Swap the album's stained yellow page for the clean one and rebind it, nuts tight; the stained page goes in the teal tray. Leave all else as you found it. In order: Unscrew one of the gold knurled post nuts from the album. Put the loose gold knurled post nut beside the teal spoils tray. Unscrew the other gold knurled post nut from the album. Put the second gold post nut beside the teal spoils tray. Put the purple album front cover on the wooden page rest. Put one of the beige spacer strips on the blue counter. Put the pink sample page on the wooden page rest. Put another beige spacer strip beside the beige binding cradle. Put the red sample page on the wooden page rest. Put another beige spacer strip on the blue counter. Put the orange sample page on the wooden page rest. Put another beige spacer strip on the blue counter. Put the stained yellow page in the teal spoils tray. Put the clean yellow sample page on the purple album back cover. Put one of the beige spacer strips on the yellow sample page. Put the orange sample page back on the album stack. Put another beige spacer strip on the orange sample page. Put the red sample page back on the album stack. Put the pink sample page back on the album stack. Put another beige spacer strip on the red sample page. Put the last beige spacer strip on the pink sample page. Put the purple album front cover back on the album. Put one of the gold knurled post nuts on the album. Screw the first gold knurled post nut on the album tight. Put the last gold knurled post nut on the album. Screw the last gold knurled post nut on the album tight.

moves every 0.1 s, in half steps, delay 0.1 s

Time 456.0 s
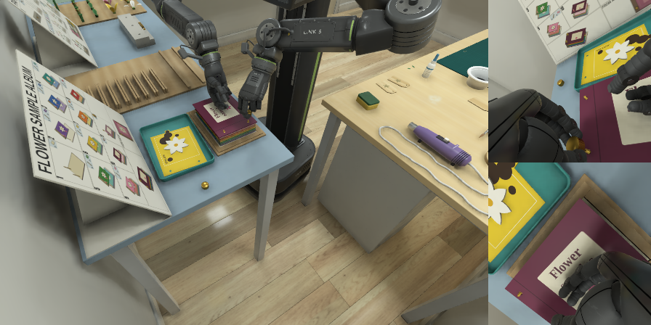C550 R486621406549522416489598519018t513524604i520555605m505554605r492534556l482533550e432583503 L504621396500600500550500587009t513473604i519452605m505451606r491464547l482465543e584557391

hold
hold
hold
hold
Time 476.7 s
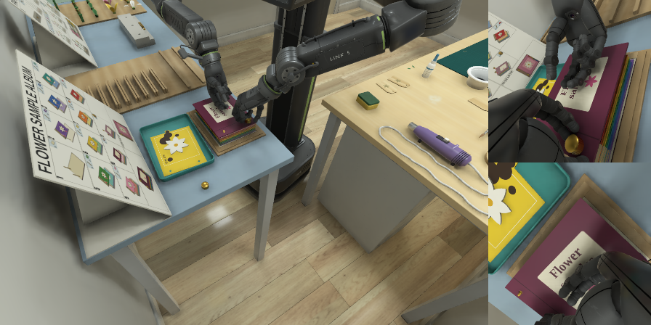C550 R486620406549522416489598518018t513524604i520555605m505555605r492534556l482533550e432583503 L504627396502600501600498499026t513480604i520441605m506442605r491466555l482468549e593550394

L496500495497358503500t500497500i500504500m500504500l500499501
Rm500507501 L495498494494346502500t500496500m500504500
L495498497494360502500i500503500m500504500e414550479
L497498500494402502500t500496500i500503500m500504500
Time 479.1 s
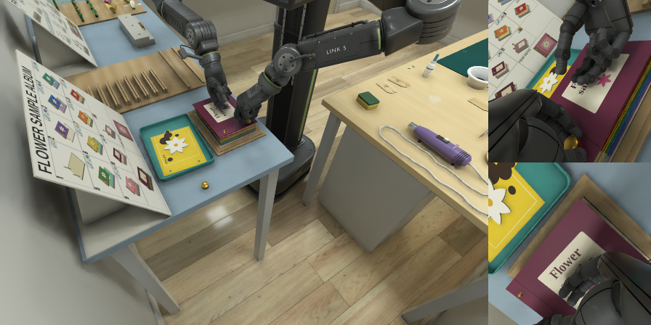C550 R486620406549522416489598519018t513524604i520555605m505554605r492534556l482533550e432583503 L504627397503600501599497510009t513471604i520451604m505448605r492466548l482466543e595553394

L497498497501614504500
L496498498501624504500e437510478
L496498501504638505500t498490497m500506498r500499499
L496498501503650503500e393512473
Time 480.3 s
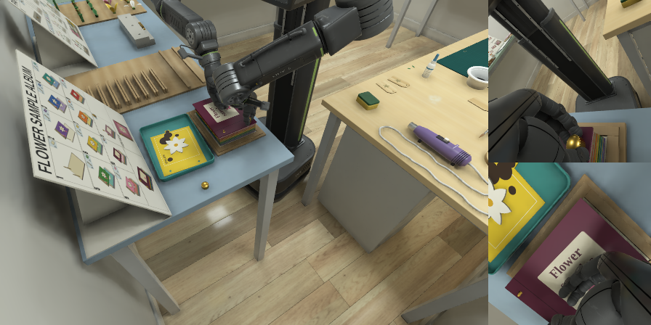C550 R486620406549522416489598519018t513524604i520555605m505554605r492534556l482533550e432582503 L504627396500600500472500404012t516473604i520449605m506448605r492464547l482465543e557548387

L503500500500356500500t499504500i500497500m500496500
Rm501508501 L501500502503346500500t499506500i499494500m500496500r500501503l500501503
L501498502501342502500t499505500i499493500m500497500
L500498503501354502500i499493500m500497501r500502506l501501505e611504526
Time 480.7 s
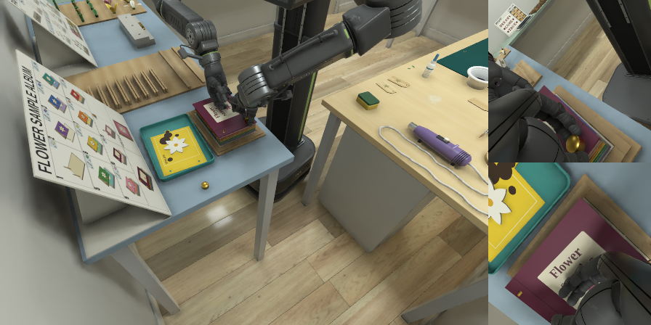C550 R486620406549522416489598518018t513524604i520555605m505555605r492534556l482533550e432582503 L504627396501600499550499413021t514478604i520445605m506443605r492465548l482466544e578548389

L500498503501370502500t499501500r500501503l500500503
L498498504503386503500m499498501l500500502
Re500506506 L498500504501394504500i501500501r500500502l500500501e550508518
Rm500508501e501506504 L498500507501398504500i501502501l500500501e545528519
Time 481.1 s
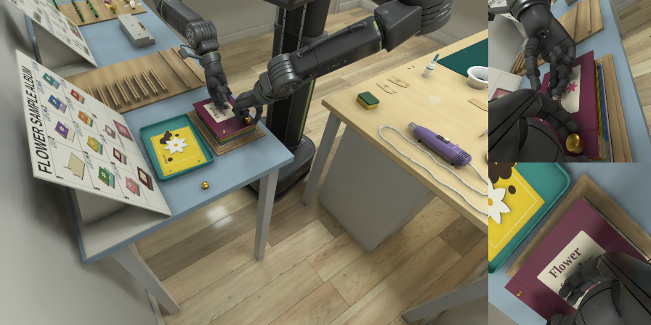C550 R486621406549521416489598518018t513524604i520555605m506555605r492534556l482533550e432582503 L504627395502600499592498461027t513480604i519440605m506442605r492466552l482466548e588547391

L498500507500400503500l500500501e540544519
L498500504498390501500i500501500r500500502l501501502e522550513
L497500500498372501500
L496500495497354503500t500495500i500505500m501504500
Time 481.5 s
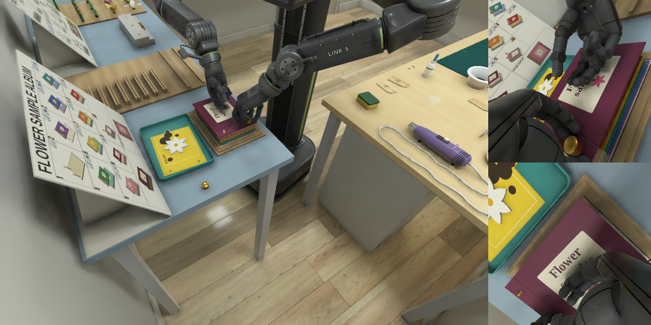C550 R486620406549521416489598518018t513524604i520555605m506555605r492534556l482533550e432582503 L504627397502600501599498516026t512480604i520442605m505441605r492466554l482467549e594552394

Rm500507501 L495500494495344504500
L495498497495366504500t500495500i500504500m500504500
L497498500494412502500t500496500i500504500m500504500
Lt500496500i500504500m500504500
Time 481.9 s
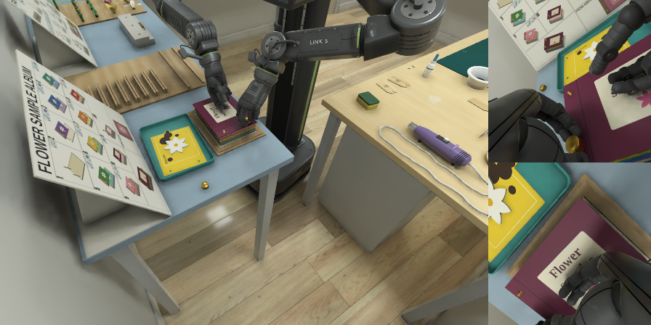C550 R486621406549522416489598518018t513524604i520555605m505555605r492534556l482533550e432582503 L504627396500600502558498581016t513476605i520448605m506445605r492466555l483467550e587560392

Lt501500500i500504500m500504500
L501500502499520498500t500501500i500499500m500505500
L500500503500570500500t501496499i499502500m500501500
L501500504500616500500t501490498i499504499m500502499r500500499l500500499
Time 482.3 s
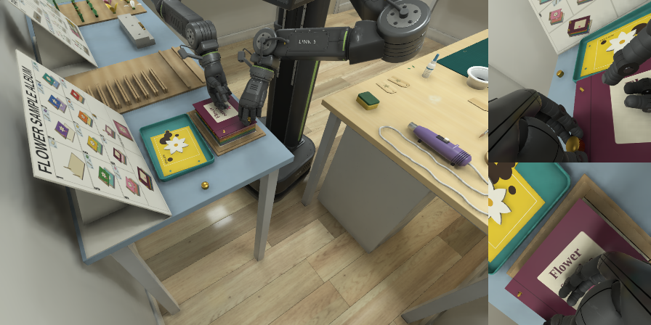C550 R486621406549522416489598519018t513524604i520555605m505554605r492534556l482533550e432582503 L504627396500600500547500588013t512475605i520450605m505449606r492466555l483467550e585562392

L504502505500644500500t501485496i499507498m500503498r500500497l500500498
L503500503501646502500t501485495m500506497e550450513
L501500502501634504500t501487496l501500498
L499500498501620504500m499508497r500500498l501500498
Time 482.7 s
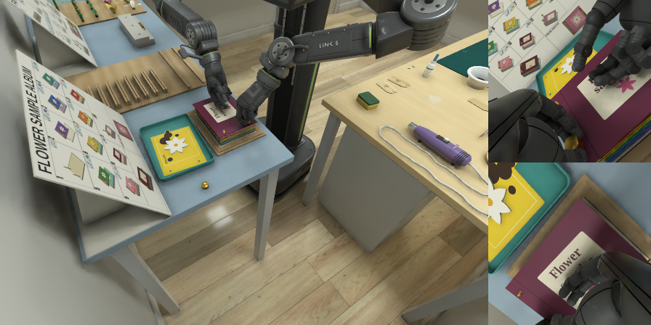C550 R486620406549522416489598518018t513524604i520555605m505554605r492534556l482533550e432582503 L504627397503600501591497541010t512472604i520451605m505447605r492466553l482467548e594556394

Rm500508501 L499500496500614506500m499507497r500500498
L497500497501612504500m500507497r500500498l500500498
L497500497501616504500
L497500500503628503500t500488496r499500498l500500498
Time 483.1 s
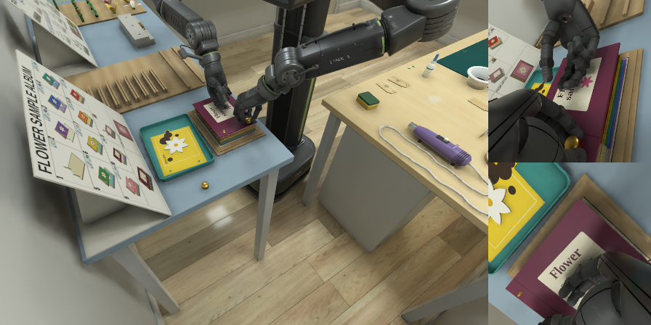C550 R486620406549522416489598518018t513524604i520555605m505554605r492534556l482533550e432582503 L504627396502600500597498477009t513472604i520451605m505448605r492466551l483467546e593552393

L497500500503642503500e410518474
L497500503503652503500e384512472
L497500503503658503500t498488496i498506498r500499498l500499499
Rm500507500 L495500504503660500500e355482481
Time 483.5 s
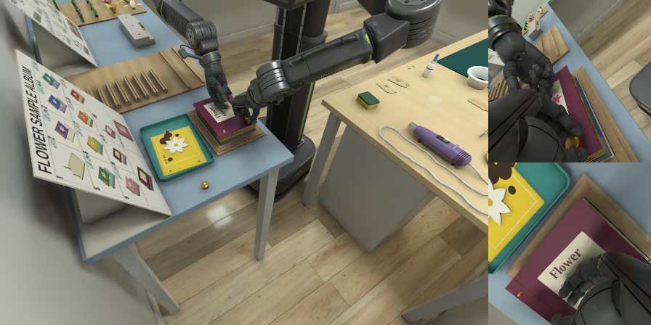C550 R486620406549522416489598518018t513524604i520555605m505555605r492534556l482533550e432582503 L504627396501600499557499418009t514472604i521451605m505449605r492467549l482467545e581554390

L495500504503654500500t498490496i499505498m500504498r500499499e352458490
L496498501502616499500t500496499i500501500m500501500r500500501e378450496
L496498501500562497500t500499500i500499500m500499500r500501501l500501501
Rm501509501 L498498501500486497500t499501500i500498500m500498500e494480500
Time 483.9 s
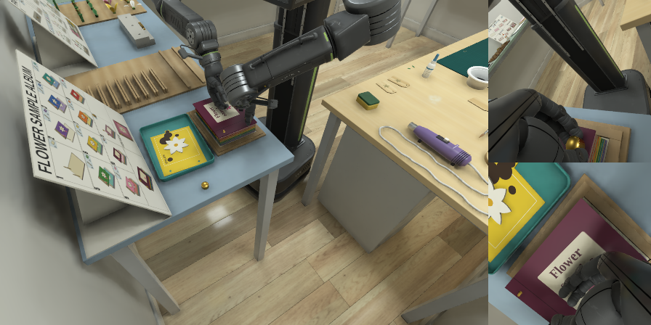C550 R486620406549522416489598519017t513524604i520555605m505554604r492534556l482533550e432582503 L504627396499600500479500402010t515473604i520451605m505449604r492466548l482466544e560550387

L500500500499420498500t498501500i500498500m500497500
Rm501509502 L503500500500374500500t498502500i500498500m500497500e594492499
L503500500500354500500t499505500i500494500m500495500r500500501
L501500502501346502500t499506500i500492500r500500502l500500501
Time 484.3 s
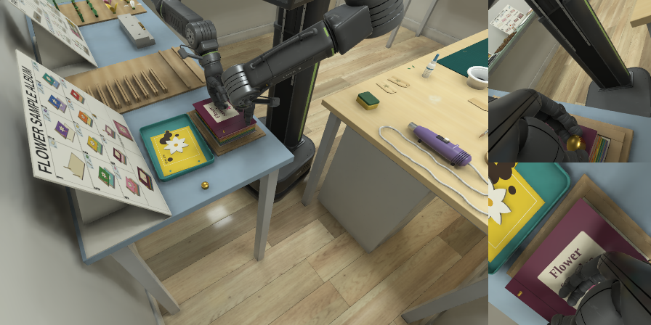C550 R486620406549522416489598519017t513524604i520555605m505554605r492534556l482533550e432582503 L504627396500600499504499400015t514475605i521448605m505446605r492467549l482467545e564547387

L498500501501344502500i499491500m500497501r500499504l501501502e623504524
L500500503503356503500t500502500i499493500r500500504l501500504
L500500503501374504500i499494500r500500502e583502524
Rm500507501e501506504 L500500503501388504500m500499501r500500502e562506521
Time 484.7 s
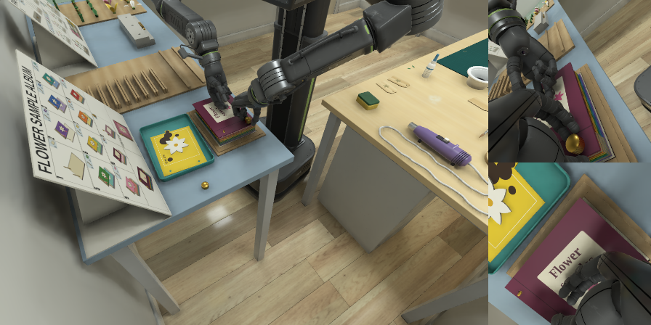C550 R486620406549522416489598518018t513524604i520555605m506555606r492534556l482533550e432582503 L504627396502600499582498443026t513480605i520440605m505442605r492467553l482468548e586547391

L498500504501396502500l500500501e552520521
L497500505501398502500i500500501l500500501e544536521
L495500504500400503500i501501501m500499501r500500501l500500501e536544517
Rm500507500 L497498500498420504500i501503501m500498501
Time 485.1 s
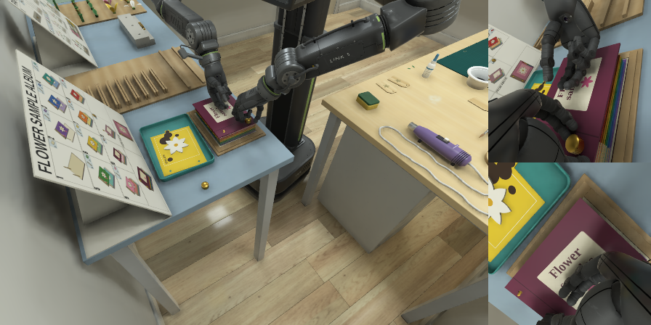C550 R486621406549522416489598518018t513524604i520555605m505555606r492534556l482533550e432582503 L504627396502600501600498498027t513480605i519439605m505442605r492466554l482467549e594551394

L497500497498448504500
Li500502500
Rm500508501 L499500498
hold
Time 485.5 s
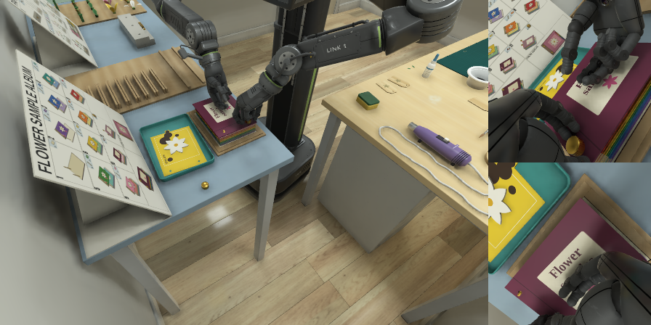C550 R486621406549521416489598518017t513524604i520555605m505554605r492534556l482533550e432582503 L504627396500600501597500526027t513480605i520441606m506441605r492467555l482467550e595553394

Lm499499500
Rm500509501
L501500502499486498500
L500502503499444498500m500501500
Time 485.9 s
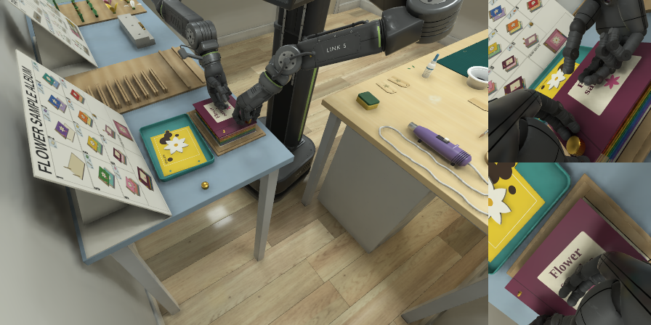C550 R486621406549522416489598518017t513524604i520555605m505554605r492534556l482533550e432582503 L504627396500600501596500527026t513480605i520442606m505441605r492467555l482467550e595554395

L500502503499398498500t500496500i500505500m501504500
Rm500509502 L497500503500364500500t500495500i500506500m501505500
L497500500497362503500t499495500i500506500m500505500
L497500500497400503500t499495500i500506500m500505500
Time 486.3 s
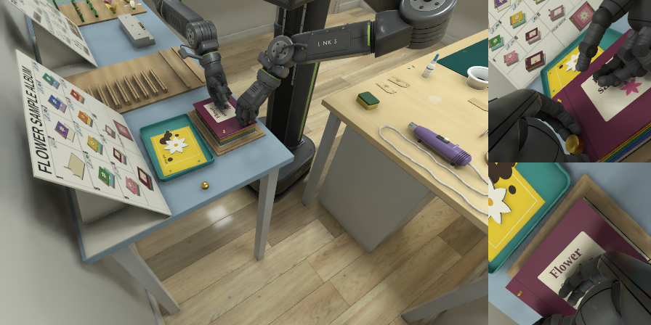C550 R486620406549521416489598518018t513524604i520555605m505555605r492534556l482533550e432582503 L504627396501600501577498564020t513477605i520446605m505444605r492467555l482467550e591557393

L498498501496444501500t500495500i500505500m500505500
Lt500495500i500505500m500505500
Rm501507500 L501500502t501497499i499502499m500501499
Lt501492497i499503498m500503498r500500499l500500499
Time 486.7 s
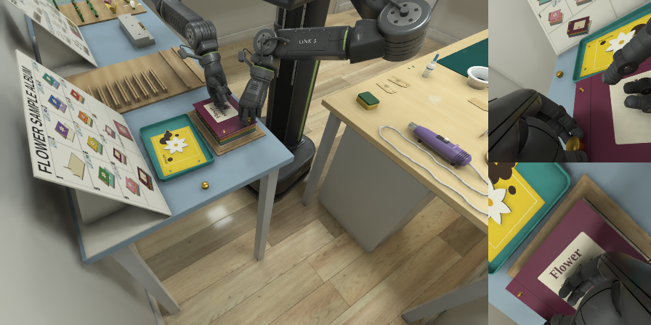C550 R486621406549522416489598519018t513524604i520555605m505555606r492534556l482533550e432582503 L504627396500600500542500591012t512474605i521451606m505448606r492467555l482467550e582562391

Lt502487495i498506497m499506497r500500497l500500498
Lt502486495
Li498507498m500507497l501500498
Lr500500498l501499498
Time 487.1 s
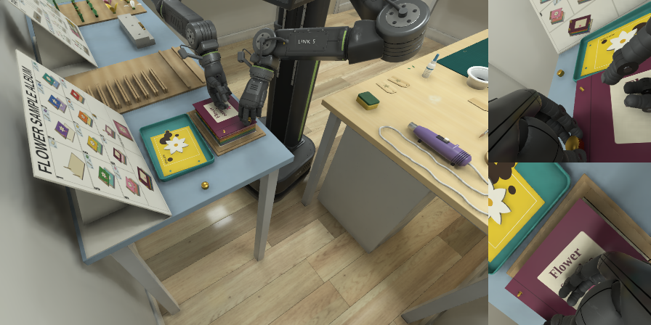C550 R486621406549522416489598519017t513524604i520555605m505554605r492534556l482533550e432582503 L504627396500600500542500591010t512473604i520451605m505449605r492467553l482467548e582562391

Lt501487496r500500498
Lr500500498l500500498
hold
Lr500500498l500500498
hold
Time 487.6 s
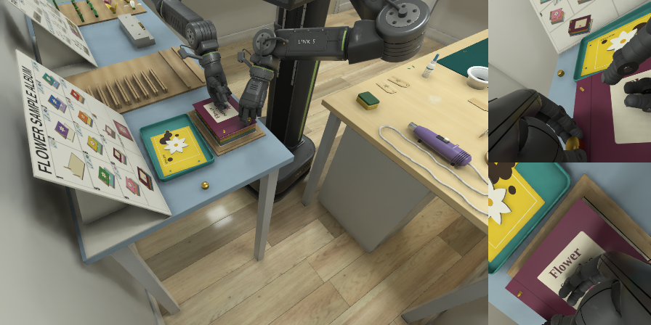C550 R486621406549521416489598518017t513524604i520555605m505554605r492534556l482533550e432582503 L504627396500600500542500591010t512473604i520451605m506449605r492467550l482467545e582562391

hold
Lr500499499l500499499
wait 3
Rm500509502 Li499506498r499499499l500499499
hold
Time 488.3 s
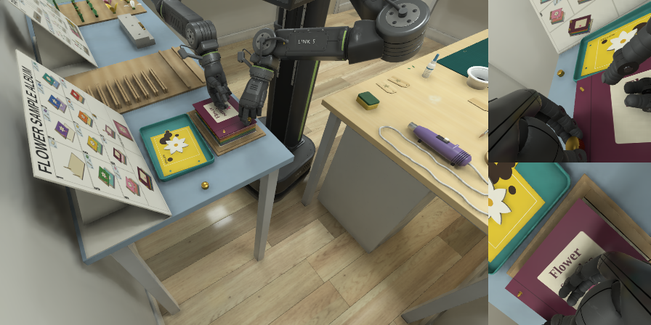C550 R486621406549521416489598518017t513524604i520555605m506554605r492534556l482533550e432582503 L504627396500600500542500591010t512473604i520451605m506449605r492466548l482466543e582562391

hold
hold
Rm500507500
hold
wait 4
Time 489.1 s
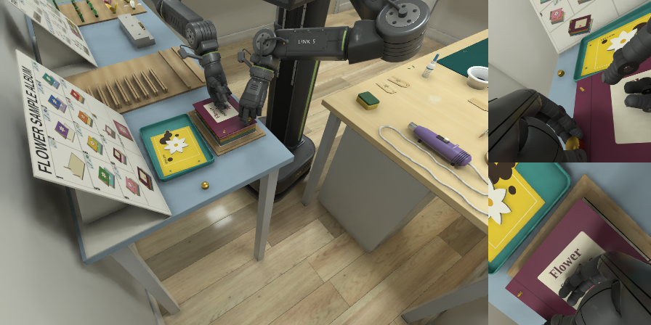C550 R486621406549522416489598518018t513524604i520555605m505554605r492534556l482533550e432582503 L504627396500600500542500591010t512473604i520451605m506449605r491465547l482465543e582562391

hold
hold
hold
hold
hold
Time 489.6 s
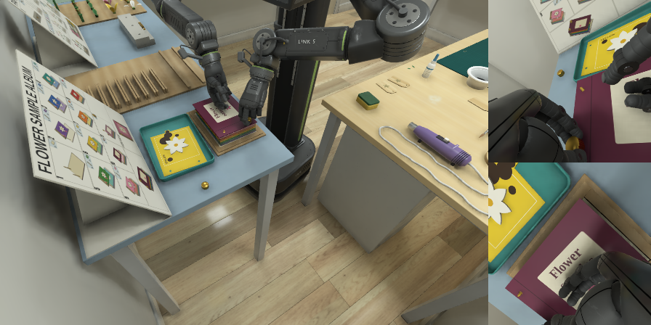C550 R486621406549522416489598518018t513524604i520555605m505554605r492534556l482533550e432582503 L504627396500600500542500591010t512473604i520451605m506449605r491465547l482465543e582562391

hold
hold
hold
hold
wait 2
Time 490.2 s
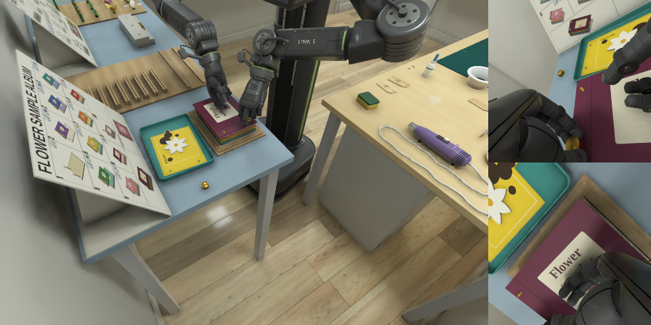C550 R486621406549522416489598518018t513524604i520555605m505554605r492534556l482533550e432582503 L504627396500600500542500591010t512473604i520451605m506449605r491465547l482465543e582562391

hold
hold
hold
Lt500487496i499506498m499506497r500499500
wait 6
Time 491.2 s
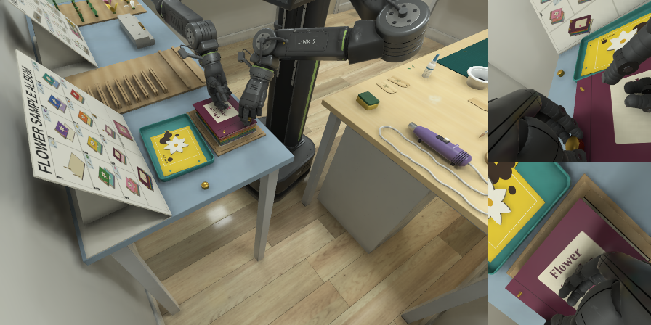C550 R486620406549522416489598519018t513524604i520555605m505554605r492534556l482533550e432582503 L504627396500600500542500591010t512473604i520452605m505449605r491464547l482465543e582562391

hold
Rm501508501 L501500502500508500500
L500500503502548499500
L500500503502596499500
L503500503502632499500
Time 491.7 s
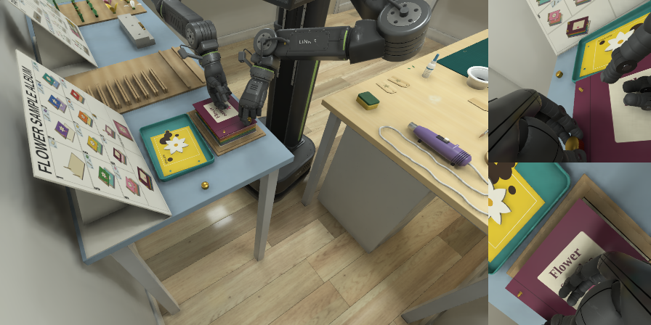C550 R486620406549522416489598519018t513524604i520555605m505554605r492534556l482533550e432582503 L504627396500600500547500588010t512473604i520452605m505449605r491464547l482465543e584562392

L503500503501648502500e564448516
L504500502501642504500
Rm500508501 L502500499501628504500
L500500497500616506500
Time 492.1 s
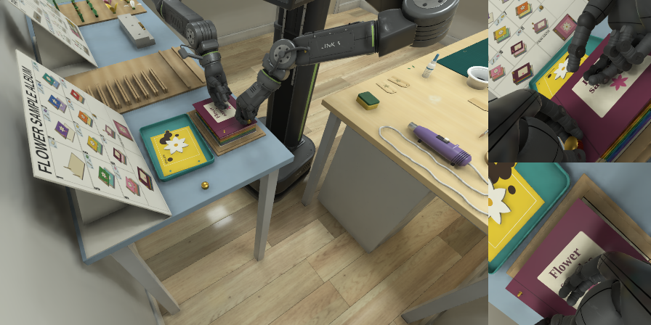C550 R486620406549521416489598518018t513524604i520555605m506554605r492534556l482533550e432582503 L504627397503600501595497532009t511472604i520452605m505448605r491464547l482465543e594554394

L499500496501610504500
L497500497501610504500
L496500498501618504500
L496500498503632503500
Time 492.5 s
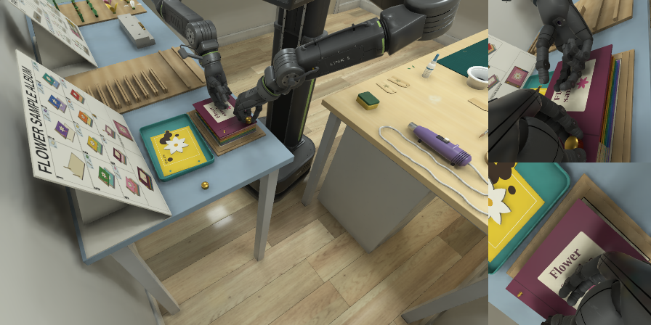C550 R486620406549521416489598518018t513524604i520555605m505555605r492534556l482533550e432582503 L504627396502600500595498470009t513472604i520452605m505448605r491464547l482465543e592552393

L494500500503646503500e401514474
L494500500503654503500t498489496
L496500501503658503500e366498478
L494500502503658500500e354476485
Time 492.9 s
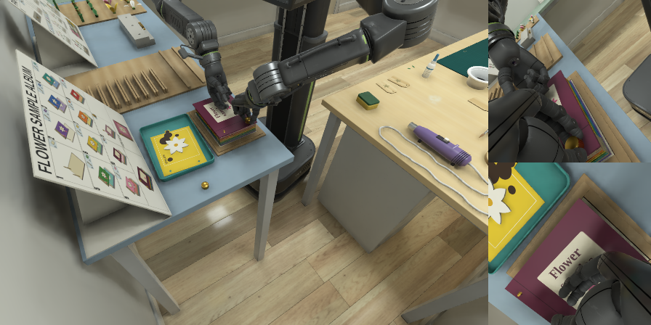C550 R486621406549522416489598519018t513524604i520555605m505555605r492534556l482533550e432582503 L504627396501600499549499413009t513472604i520452605m505449605r491464547l482465543e579554389

L494500502502640499500t499493498i499503499m500503499e360454493
L493498501502596499500t500498500i501500500m500499500e397458499
L496498501499534498500t499500500i500499500m500498500
L497500500499458498500t498501500i500499500m500497500e514484498
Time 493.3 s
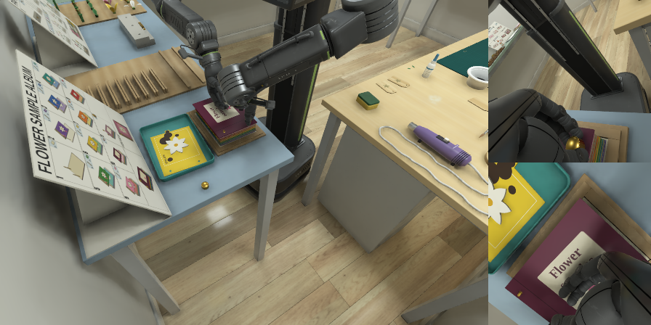C550 R486621406549522416489598519018t513524604i520555605m505554605r492534556l482533550e432583503 L504627396500600501472500404011t516473605i521451605m505449605r491464547l482465543e557548387

Rm500508501 L498500501499400498500t498502500i499498500m500497500
L501500502500364500500t498502500i499498500m500497500
L501500502500348500500t499505500i500492500m500495501r500500501l500501502
L501500502501344502500i500490500r500503503l500501503
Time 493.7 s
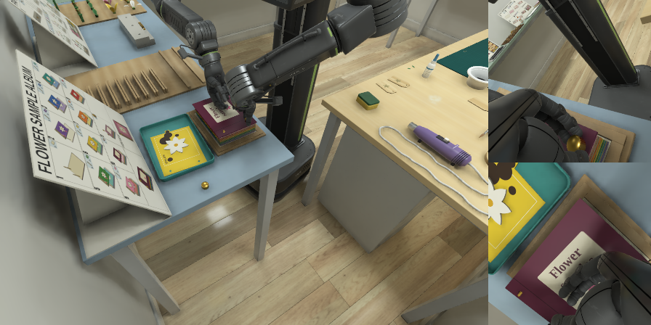C550 R486620406549522416489598519018t513524604i520555605m505555605r492534556l482533550e432582503 L504627396501600499511499401015t514475605i520449605m505446605r491464547l482465543e566547387

L500500500501348502500i500490500r500502505l501502505e617500524
L498500501501364504500i499493500r500501503l500501503
L500500503501380504500r500500502l500500502e572496523
Re501506504 L498500504501392504500m500498501r500500502l500500501e557508520
